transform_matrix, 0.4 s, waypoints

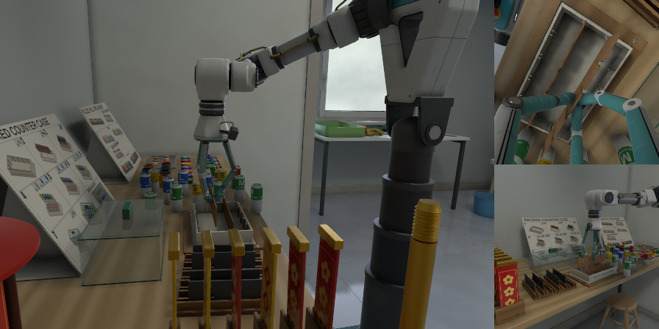R 491 -85 80, 0 0 -100, 100 -6 0, 0, tips 0 -7 199, 4 3 199, -5 3 198. Base. Camera 618 742 349, -25 -95 -21, -97 25 2
matrix: 0.064 0.998 0.004 0.491 0.998 -0.064 -0.005 -0.085 -0.005 0.004 -1.000 0.080; gripper: 0.000; thumb: 0.000 -0.007 0.199; index: 0.004 0.003 0.199; middle: -0.005 0.003 0.198
base: 0.000 0.000 0.000

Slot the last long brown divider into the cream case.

matrix: 0.065 0.998 -0.013 0.492 0.998 -0.065 0.001 -0.084 0.000 -0.013 -1.000 0.068; gripper: 0.014; thumb: 0.000 0.008 0.193; index: -0.015 -0.009 0.189; middle: 0.013 -0.008 0.189
